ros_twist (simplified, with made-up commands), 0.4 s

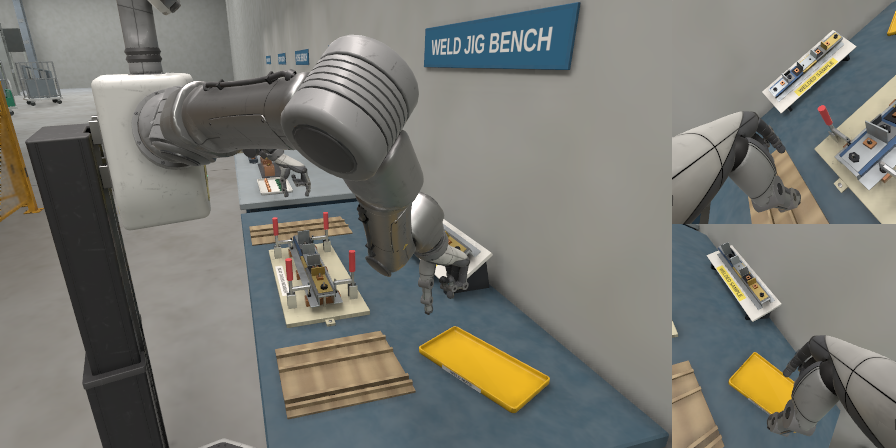R 499 -383 197, 0 0 -100, 97 26 0, 39, tips 12 13 135, 16 89 136, 7 47 80, -11 43 71. L 514 455 197, 0 -1 -100, -94 35 0, 38, tips 12 -14 134, 16 -88 136, 7 -47 81, -11 -44 71. Base. Camera 2 -968 649, 40 85 -36, 90 -43 -3

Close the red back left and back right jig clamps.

right_twist: {linear: {x: -0.011, y: -0.207, z: -0.002}, angular: {x: 0.00, y: -0.01, z: -0.63}}
right_gripper: {position: 0.038}
right_thumb: {thumb_x: 0.000, thumb_y: 0.000, thumb_z: 0.000}
right_index: {index_x: 0.000, index_y: 0.000, index_z: 0.000}
right_middle: {middle_x: 0.000, middle_y: 0.000, middle_z: 0.000}
right_ring: {ring_x: 0.000, ring_y: 0.000, ring_z: 0.000}
left_twist: {linear: {x: -0.040, y: 0.079, z: -0.006}, angular: {x: 0.01, y: 0.00, z: 0.78}}
left_gripper: {position: 0.038}
left_thumb: {thumb_x: 0.000, thumb_y: 0.000, thumb_z: 0.000}
left_index: {index_x: 0.000, index_y: 0.000, index_z: 0.000}
left_middle: {middle_x: 0.000, middle_y: 0.000, middle_z: 0.000}
left_ring: {ring_x: 0.000, ring_y: 0.000, ring_z: 0.000}
cmd_vel: {linear: {x: 0.000, y: 0.000}, angular: {z: 0.000}}
